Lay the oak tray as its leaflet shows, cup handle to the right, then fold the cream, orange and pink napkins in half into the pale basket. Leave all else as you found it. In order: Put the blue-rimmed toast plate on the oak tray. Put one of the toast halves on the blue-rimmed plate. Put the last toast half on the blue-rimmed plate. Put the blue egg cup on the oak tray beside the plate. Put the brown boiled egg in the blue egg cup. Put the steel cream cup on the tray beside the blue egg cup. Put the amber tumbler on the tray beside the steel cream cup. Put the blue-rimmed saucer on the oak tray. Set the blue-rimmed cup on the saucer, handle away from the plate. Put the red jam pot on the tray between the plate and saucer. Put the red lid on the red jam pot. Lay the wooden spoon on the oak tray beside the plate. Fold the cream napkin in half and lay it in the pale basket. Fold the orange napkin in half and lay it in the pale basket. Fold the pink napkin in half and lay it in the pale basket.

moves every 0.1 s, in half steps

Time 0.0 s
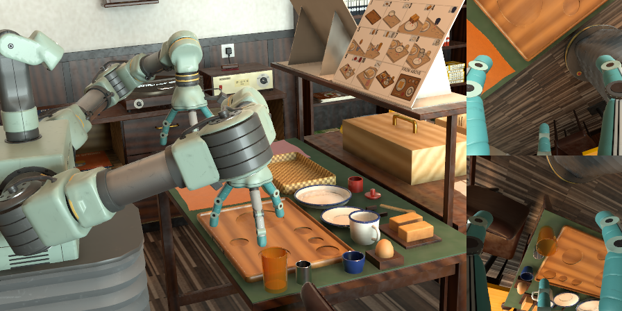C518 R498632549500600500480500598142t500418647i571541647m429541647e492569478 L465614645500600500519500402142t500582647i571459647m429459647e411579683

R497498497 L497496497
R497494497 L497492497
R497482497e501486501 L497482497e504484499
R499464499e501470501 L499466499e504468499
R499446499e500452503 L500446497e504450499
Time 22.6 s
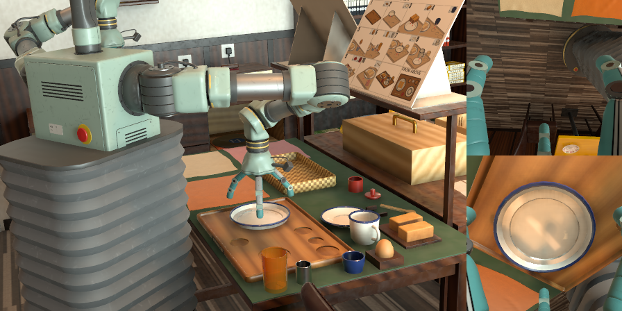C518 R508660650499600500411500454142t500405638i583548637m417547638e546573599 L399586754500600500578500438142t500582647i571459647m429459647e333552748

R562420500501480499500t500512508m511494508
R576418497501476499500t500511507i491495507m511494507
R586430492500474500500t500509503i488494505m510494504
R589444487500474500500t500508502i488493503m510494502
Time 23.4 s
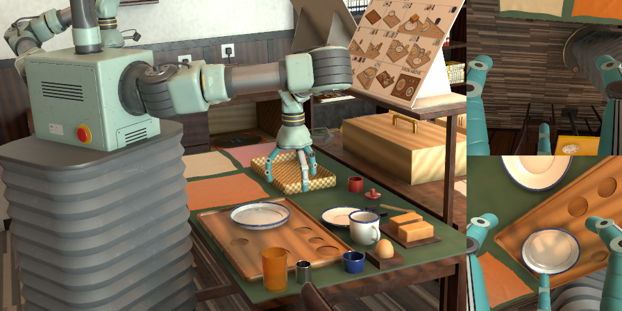C518 R531644648500600500429500430124t500425647i559534647m441534647e544561582 L399586754500600500578500438142t500582647i571459647m429459647e333552748

R579496477500456500500t500510500i496497500m504498500
R586496475501456499500t500509500i497498500m503498500
R589498473501454499500m501499500
R589498473501454499500t500500501i491495501m508495501e496510479
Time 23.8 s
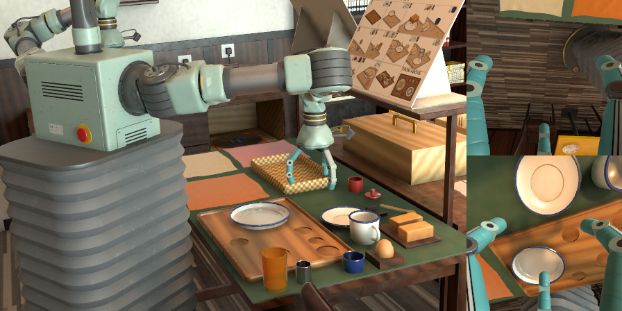C518 R546644644500600501451500413110t500436647i554531647m446531647e543561578 L399586754500600500578500438142t500582647i571459647m429459647e333552748

R589498473500454500500t500499500i499500500m502499500e499518487
R588498474499456499500t500502500i499500500m501500500
R588496474499456499500t500508500i494496500m508496500
R588498474501456499500t500504500i502501500m498501500
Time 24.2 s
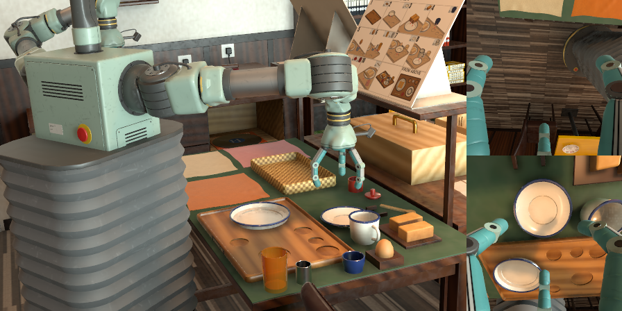C518 R561644640499600500473500404099t500440647i549528647m451529647e543563575 L399586754500600500578500438142t500582647i571459647m429459647e333552748

R589498473501454499500m498501500
R589498473501454499500t500498499
R588498474500454497500
R580498475499456499500
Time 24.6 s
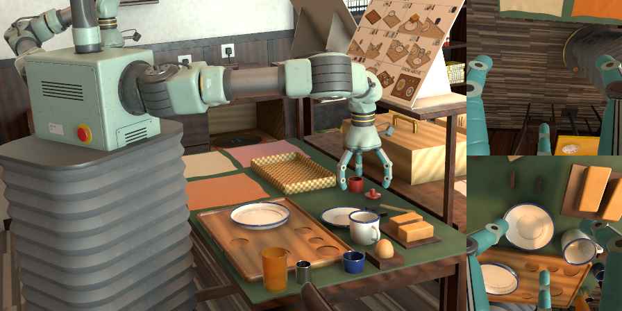C518 R575644636500600501498501400105t500439647i552530647m448531647e543564576 L399586754500600500578500438142t500582647i571459647m429459647e333552748

R572500478499456499500
R562506480500456500500
R564518478501460499500
R568532474501464499500
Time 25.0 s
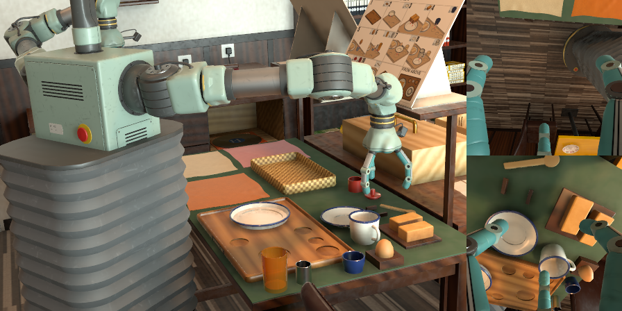C518 R586646633499600500522501402106t500439646i552530647m447531647e544564580 L399586754500600500578500438142t500582647i571459647m429459647e333552748

R563538476500468497500
R552540478500472497500
R538532484500478500500
R499498501500500500500
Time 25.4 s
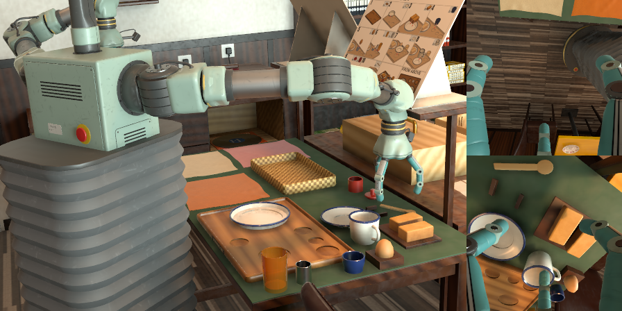C518 R591650631500600500530500405106t500439646i552530647m447531647e544567584 L399586754500600500578500438142t500582647i571459647m429459647e333552748

hold
hold
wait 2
R499498499503498500500t500498501i502501500m498501500
R500500497507498501500t500498500
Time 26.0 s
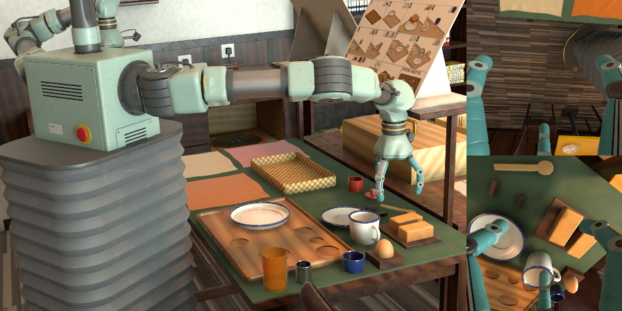C518 R592650631499600500531501405106t500438647i553530647m447531647e545567584 L399586754500600500578500438142t500582647i571459647m429459647e333552748

R501502496511498500500
R503504491516498501500
R503504491518496501500
R501506490521494501500
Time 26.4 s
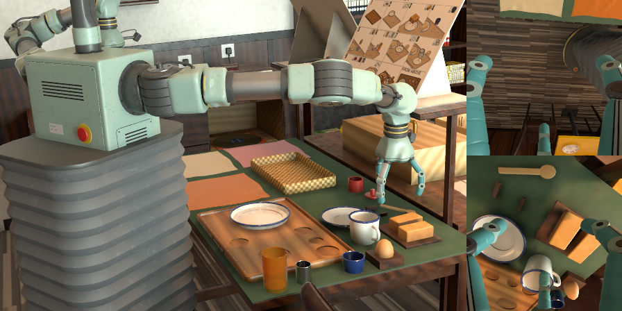C518 R592651631499600508532508406110t500437646i554531647m446531647e544568581 L399586754500600500578500438142t500582647i571459647m429459647e333552748

R501506490524494501500
R503506491528494500500
R504508490533494501500
R504510490535492501500
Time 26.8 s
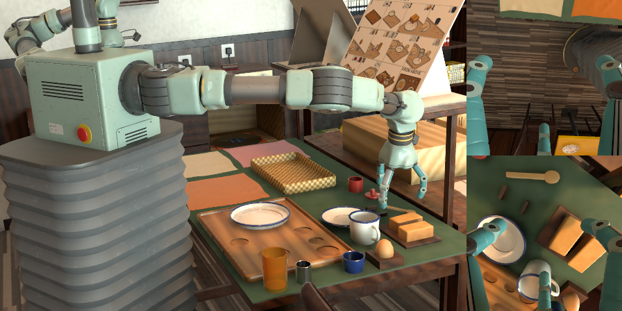C518 R593652630497598522535521409110t500437646i554531647m446532647e543571575 L399586754500600500578500438142t500582647i571459647m429459647e333552748

R504512487537492503500
R504514487538492501500
R506514489538492501500
R506516489535492501500
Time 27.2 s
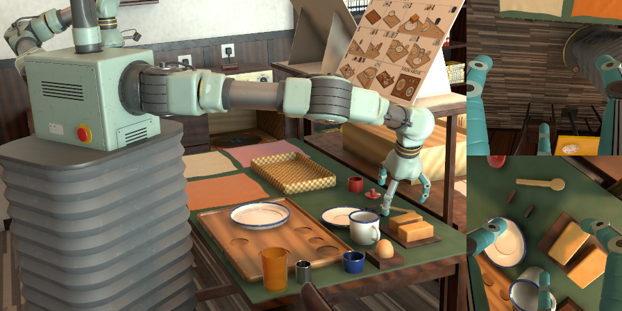C518 R594655629494591541539540417110t500437646i554531647m446532647e541575570 L399586754500600500578500438142t500582647i571459647m429459647e333552748

R506522491525494500500
R506532491
R504536496508498500500
R503538497503500500500
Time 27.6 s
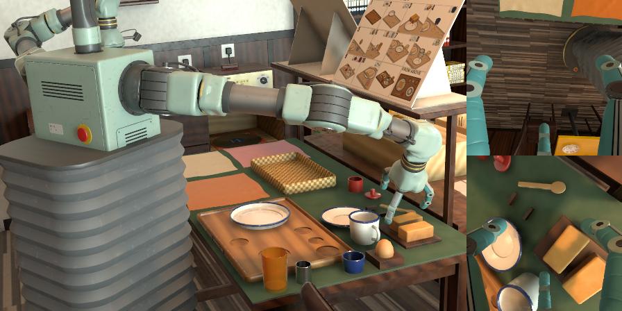C518 R595659628493586551541549423110t500437646i554531647m446532647e541580571 L399586754500600500578500438142t500582647i571459647m429459647e333552748

R503532497
R501528499
R500520497
R499514499
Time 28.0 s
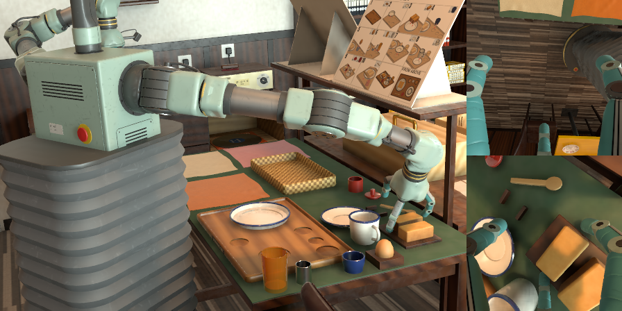C518 R596665628493586551541549423110t500437646i554531647m446531647e541583573 L399586754500600500578500438142t500582647i571459647m429459647e333552748

R499508499m499501500
hold
Rm498503500
Rm498504500
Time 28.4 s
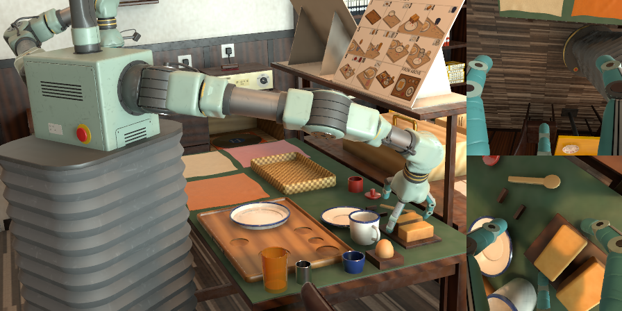C518 R596665627492586551541549423109t500437646i554531647m446529647e541584574 L399586754500600500578500438142t500582647i571459647m429459647e333552748

Rm498505500
hold
R496504501503500500500m498506500
R499502501500500503500
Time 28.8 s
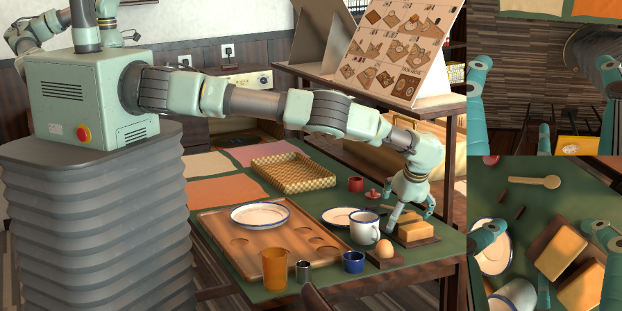C518 R596665628492586551540549423109t500437646i554531647m446530646e542584575 L399586754500600500578500438142t500582647i571459647m429459647e333552748

R499500501499500507500m498506500
R500498500499500507500m497506500
R500498500499500507500m497506500
hold
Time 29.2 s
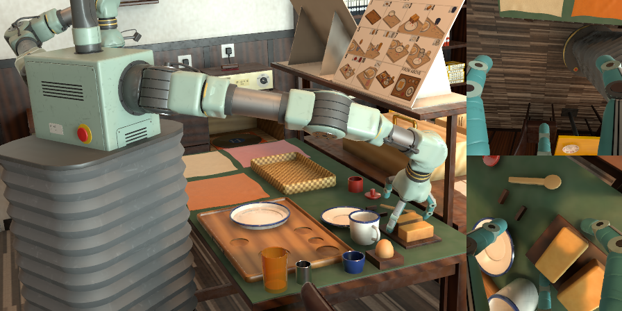C518 R596665628488586550538550422110t500437646i554531647m445533647e542585578 L399586754500600500578500438142t500582647i571459647m429459647e333552748

hold
hold
Rm498503499
Rm498502499
Rt500505500i497499499m501499499
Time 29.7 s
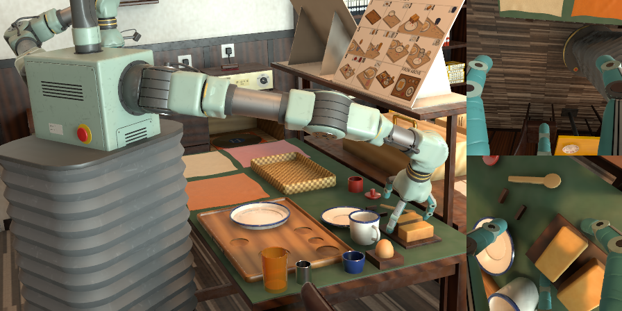C518 R596665628488586549538550422111t500437646i554531647m445534646e542585579 L399586754500600500578500438142t500582647i571459647m429459647e333552748

Rt500512500i491495499m509493500
Ri490495499m510493500
Rt500508500i490494500m511493500
Rt500504500i495497500m505497500
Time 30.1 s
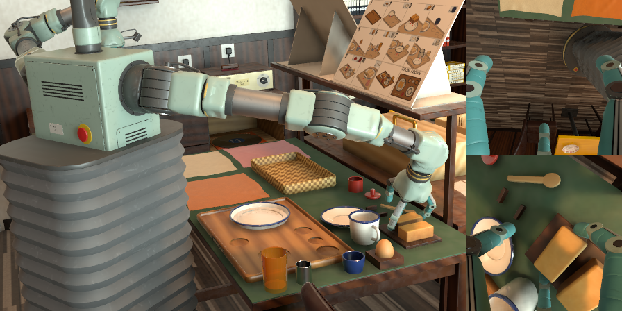C518 R596665628488586549538550422089t500449646i545526646m453527646e542585579 L399586754500600500578500438142t500582647i571459647m429459647e333552748

Rt500503500i500500501m500500501
Rt500499500i499500500m501500500
Rt500495500i494497500m506497500
Rt500499500i489494499m511494499
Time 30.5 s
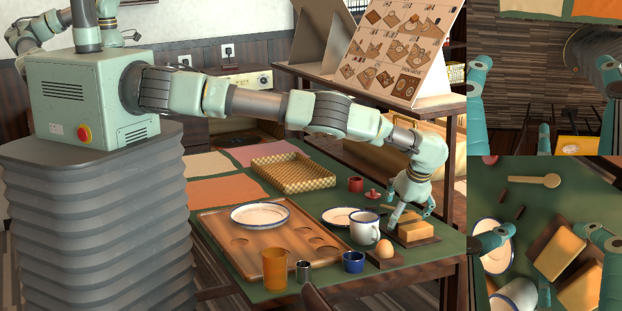C518 R596665628488586549538550422089t500447646i545525646m454526646e542585579 L399586754500600500578500438142t500582647i571459647m429459647e333552748

Rt500503500i486493499m514492499
hold
hold
hold
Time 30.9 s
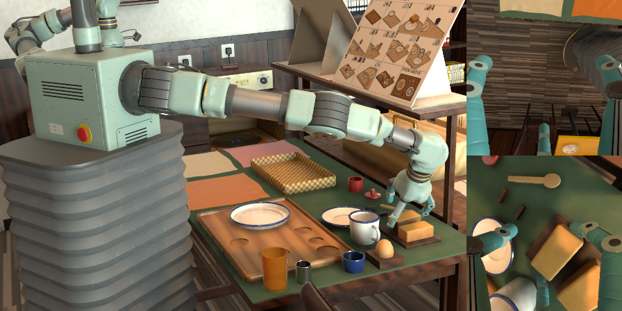C518 R596665628488586549538550422082t500451646i543521647m455522647e542585579 L399586754500600500578500438142t500582647i571459647m429459647e333552748

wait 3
R496490499500500497500
R496484499
R496476499501500496500
R496472499501500496500
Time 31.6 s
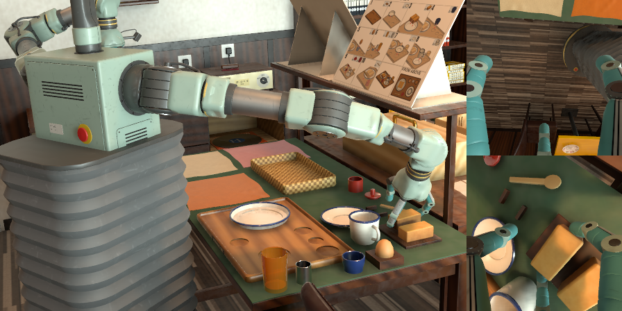C518 R596664628489586549539550422082t500451646i543521647m455522647e542584577 L399586754500600500578500438142t500582647i571459647m429459647e333552748

R497472500501500496500
R497474500501500496500
R499482499
R497488500
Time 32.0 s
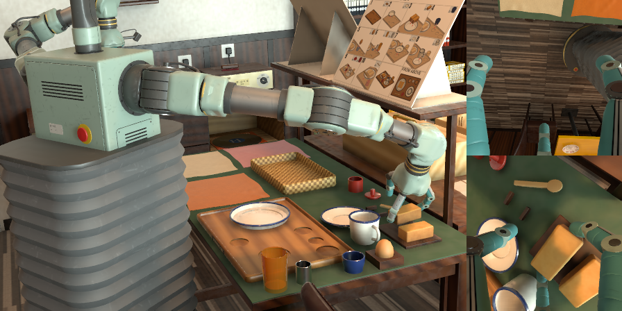C518 R596660628491586550540549423082t500451646i543521647m455522647e542581574 L399586754500600500578500438142t500582647i571459647m429459647e333552748

R497492500
hold
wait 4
R496494499
hold
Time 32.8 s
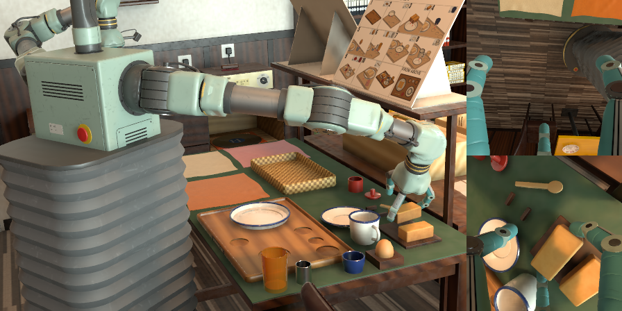C518 R596660628491586550540550423082t500451646i543521647m455522647e542581573 L399586754500600500578500438142t500582647i571459647m429459647e333552748

hold
hold
hold
R494488500501500496500
R492480503504500493500
